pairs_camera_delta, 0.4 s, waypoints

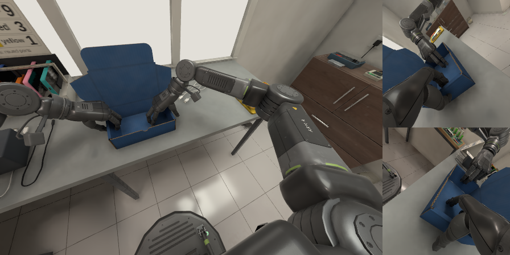R -114 -38 558, -9 57 82, -89 33 -33, 96, tips 15 -12 123, 24 106 124, 6 107 125, -10 40 66, -22 39 59. L -297 2 470, -6 46 89, -90 36 -25, 13, tips 15 -36 123, 23 -64 125, 6 -64 125, -10 -42 58, -21 -41 52. Base. Head -24 40. Camera 446, 9 -61 -79

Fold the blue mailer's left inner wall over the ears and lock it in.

R: position x=+1 y=+4 z=+5 rotation rx=+0.3 ry=+1.2 rz=-0.9 thumb thumb_x=+0 thumb_y=+1 thumb_z=+0 index index_x=+0 index_y=+0 index_z=+0 middle middle_x=+0 middle_y=-2 middle_z=+1 ring ring_x=+0 ring_y=+0 ring_z=+0 little little_x=+0 little_y=+0 little_z=+0 | L: position x=-4 y=+1 z=-1 rotation rx=+4.0 ry=+7.5 rz=-3.8 grip=-13 thumb thumb_x=+4 thumb_y=-28 thumb_z=-13 index index_x=-2 index_y=+21 index_z=-8 middle middle_x=-1 middle_y=+21 middle_z=-11 ring ring_x=+0 ring_y=+0 ring_z=-1 little little_x=+0 little_y=+0 little_z=-1 | base forward=+0 left=+0 turn_left=+0.0
